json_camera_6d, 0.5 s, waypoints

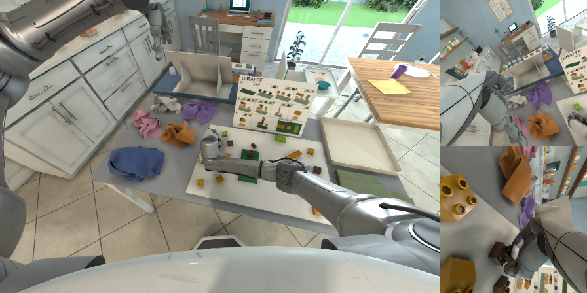R -12 -40 884, 55 6 84, -64 -62 46, 27, tips 14 21 134, 17 81 135, 7 47 81, -11 44 71. L -180 -318 492, 0 59 80, 6 80 -59, 104, tips 9 10 133, 25 -112 135, 6 -113 135, -11 -113 131. Base. Camera 724, 0 -59 -81
{"right": {"position": [-0.012, -0.040, 0.884], "rotation": [-0.544, 0.782, 0.303, -0.637, -0.621, 0.457], "gripper": 0.027, "thumb": [0.014, 0.021, 0.134], "index": [0.017, 0.081, 0.135], "middle": [0.007, 0.047, 0.081], "ring": [-0.011, 0.044, 0.071]}, "left": {"position": [-0.180, -0.318, 0.492], "rotation": [0.998, -0.049, 0.038, 0.063, 0.803, -0.593], "gripper": 0.104, "thumb": [0.009, 0.010, 0.133], "index": [0.025, -0.112, 0.135], "middle": [0.006, -0.113, 0.135], "ring": [-0.011, -0.113, 0.131]}, "base": [0.000, 0.000, 0.000]}

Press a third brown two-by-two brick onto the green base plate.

{"right": {"position": [-0.012, -0.038, 0.886], "rotation": [-0.544, 0.784, 0.300, -0.640, -0.619, 0.455], "gripper": 0.015, "thumb": [0.015, 0.028, 0.134], "index": [0.016, 0.072, 0.135], "middle": [0.006, 0.046, 0.080], "ring": [-0.011, 0.044, 0.071]}, "left": {"position": [-0.180, -0.318, 0.492], "rotation": [0.998, -0.049, 0.039, 0.062, 0.803, -0.593], "gripper": 0.104, "thumb": [0.009, 0.010, 0.133], "index": [0.025, -0.112, 0.135], "middle": [0.006, -0.113, 0.135], "ring": [-0.011, -0.113, 0.131]}, "base": [0.000, 0.000, 0.000]}
